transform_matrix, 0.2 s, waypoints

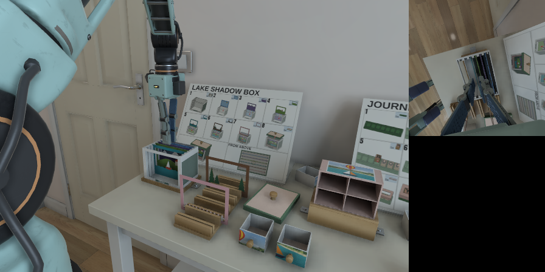R 570 205 148, -1 -1 -100, 100 -1 -1, 14. Base. Camera -20 -228 400, 83 45 -33, 47 -88 1
matrix: 0.012 1.000 -0.008 0.570 1.000 -0.012 -0.013 0.205 -0.013 -0.008 -1.000 0.148; gripper: 0.014
base: 0.000 0.000 0.000

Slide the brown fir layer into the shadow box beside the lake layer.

matrix: 0.013 1.000 -0.009 0.571 1.000 -0.013 -0.013 0.173 -0.013 -0.009 -1.000 0.169; gripper: 0.041
